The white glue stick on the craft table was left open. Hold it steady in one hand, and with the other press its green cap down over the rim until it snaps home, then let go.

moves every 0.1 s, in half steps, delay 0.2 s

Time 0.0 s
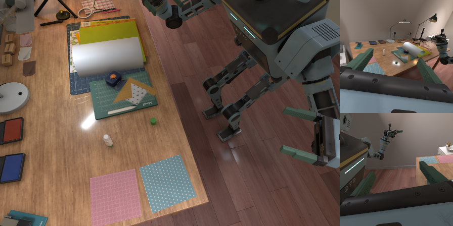C559 R503630450552506415414498448110e512690521 L574619313407507535536506593110e655677328

hold
R500508489502504499500 L488506503499498498500
R497520473504508500460 L470516506500496496460
R495534452509514501500 L448530511499494494500
R493546433513520501500 L430542514501492491500
R493554423513524501500 L420546517501490491500
R492556419514526503500 L415548519501488491500
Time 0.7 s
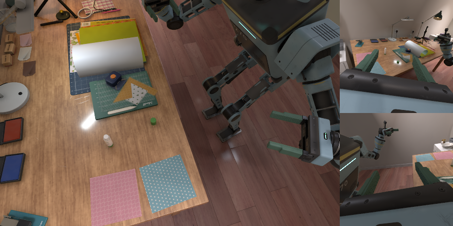C559 R502637440543512410410501457075e513692520 L564625315406512531532505595071e655677328

R491558417516526502500 L415550521500488489500
R492558419515526500500e511514469 L415550519500490489500
R490558420515526500500e511516465 L415550519500490489500e482472479
R490558420516526502500e510512461 L415550519500488489500
R490558420516528502500 L415548519500488489500
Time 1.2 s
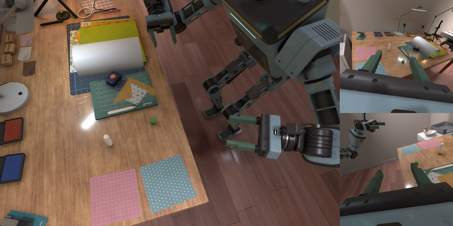C559 R499653417520526406402504480070e516696514 L540638320405521522523502597070e653671324

R490558420515528500500 L416548518501488491500e449482478
R490558420515526500500 L416550516501488491500e430510488
R488558420516526502500 L413550515500488489500e415528499
R488556420516526502500 L414548517500488489500e405536508
R489558422516526502500 L415548519500490489500
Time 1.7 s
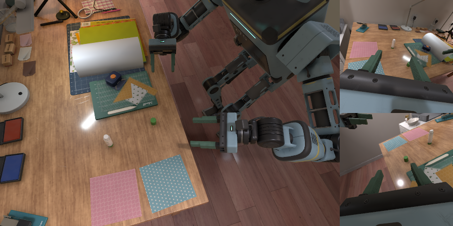C559 R497669395497540408400504505070e519698500 L516652325405530512512500599070e638670320

R487558423513526501500 L412550518500490489500
R486554426513526501500 L414548517500488489500
R487546438513522501500 L415550519500488489500
R489532455510516502500 L414550517500488489500
R493520473504510500500 L414548517500488489500
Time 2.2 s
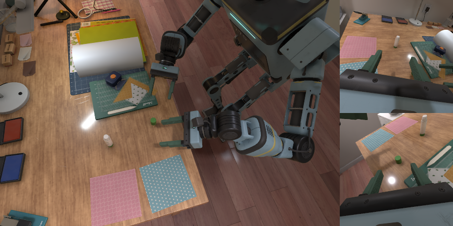C559 R494684375477551417404501527070e525699483 L493665330408540502502500600070e612679325

R498508490502504499500 L413548515500488489500
L415548514500488489500
L419548513500488489500
L432542509501490491500
L450532504501494493500
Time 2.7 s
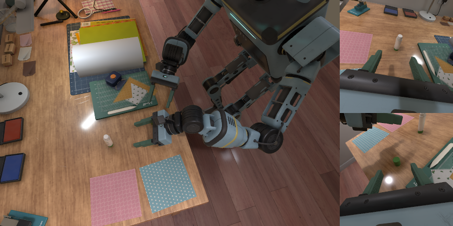C559 R493687372473553420405500531070e526698479 L470679334413549493492500600070e589680337

L470518500501496497500
L487506499
hold
hold
R498502496500500500476 L498502501500500500476
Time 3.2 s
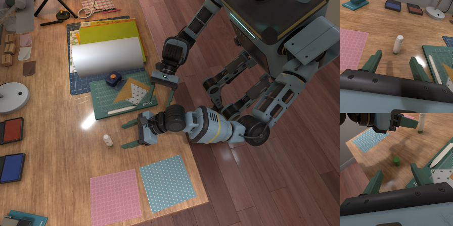C559 R493686372473553420405500531070e526698479 L462683334415551491489500599070e582679341

R494510485 L487510499
R491520473 L469520498
R487530460 L451530497
R483536451 L442538496
R484534452 L444534496
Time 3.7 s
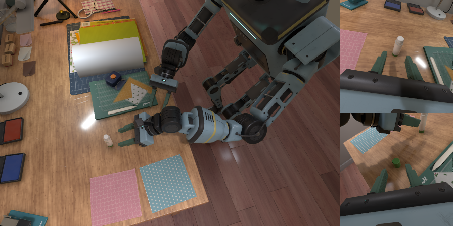C559 R491691366474553420405500531046e526697476 L456687334415552491489500599046e578678344

R487528460 L453528496
R492522471 L464522498501498502500
R494516481 L475516498
R495506489
R498500496 L498502501
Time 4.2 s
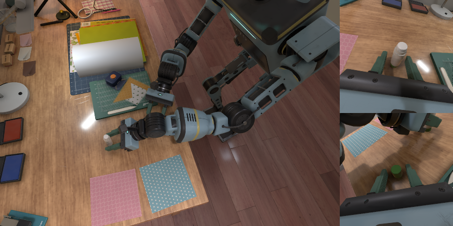C559 R488698357474553420405500531046e527694470 L444695333415551491488499599046e567672352

hold
hold
R500502500500502500473 L499500498500500500473
hold
R500500500
hold
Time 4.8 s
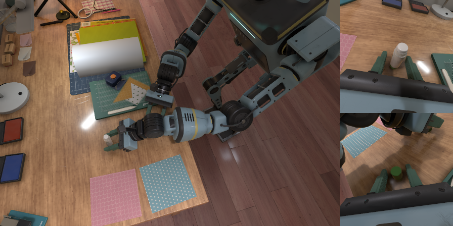C559 R488698356473553420405500532036e527694469 L444695333414551490488499599033e567671352

hold
hold
R500500500500500500494 L500500500500500500495
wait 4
R494480507500492500500 L502482506500510500500
R487458514500486500500 L507466510500522500500
R475436524500480500500 L522464521498530501500
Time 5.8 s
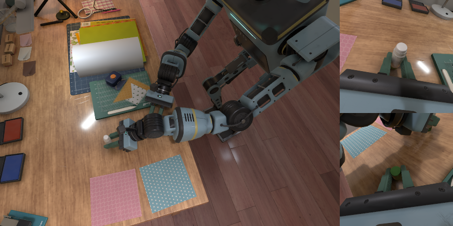C559 R487697356474553419405500530023e526693470 L444694334414551493491499600023e567671351

R466424527500474500500 L536472535500534500500
R454426524500472500500 L546486541500536500500
R447440518500476500500e456444499 L549494544500538500500
R453460513500482500500e472456495 L554502545502538499500
R468478507500488500500 L554500545502538499500
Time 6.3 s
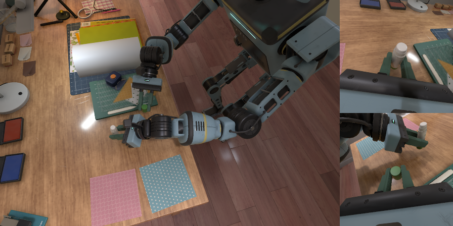C559 R477679363492553416400500509023e512681472 L453688343416551519522500597023e575673344

R484492503500494500500 L554502545500536500500
L551502543500534500500
L545508535500524500500
L535512526502512499500
L520508516
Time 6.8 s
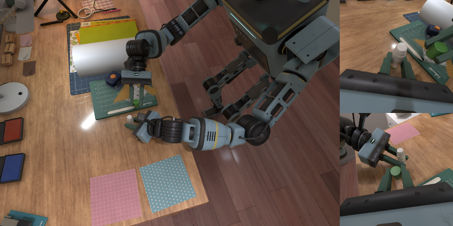C559 R472675363498553415400500503023e510676472 L467688354426551543550500586023e583677339

hold
hold
hold
L500512500
R499500498 L500522500
R498502486504500500500 L500526500
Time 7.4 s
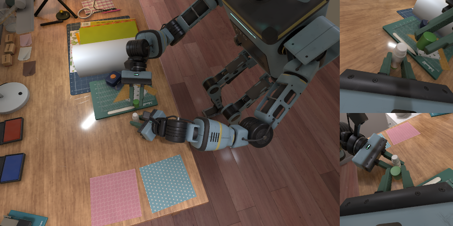C559 R473676363497553415400500503023e510677472 L469689356426551545552499585023e585679339

R498502470506500499500 L500520500
R498502460509500501500 L500514500
R499504457509500501500 L500510500
R498502460506500499500 L500508500
R499502468506500499500 L500506500
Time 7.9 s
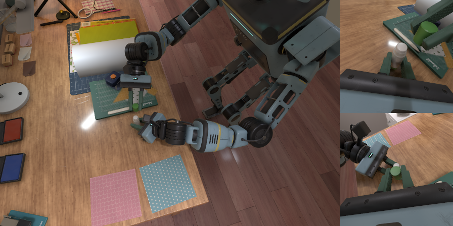C559 R472676357498557418400500503023e510669464 L469695356426551545552499585023e586681340

R499502483
hold
hold
hold
R499504498
